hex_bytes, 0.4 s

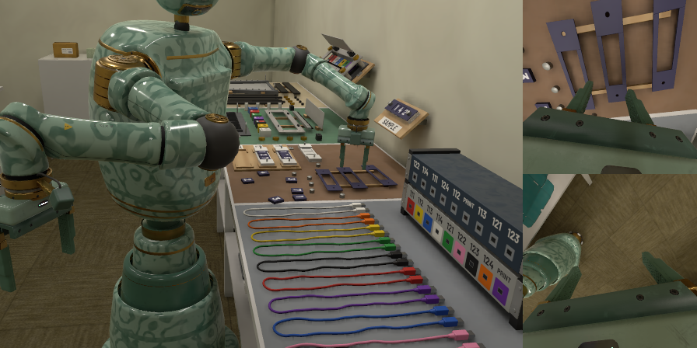R -335 398 653, 0 100 0, -37 0 -93, 110. L 308 488 1446, -1 100 0, 97 1 -24, 59. Base. Camera 557, 1 34 94, 100 -3 0

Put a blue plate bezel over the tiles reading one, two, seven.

800800800800800800000965B128457DD7F84D4768800800800
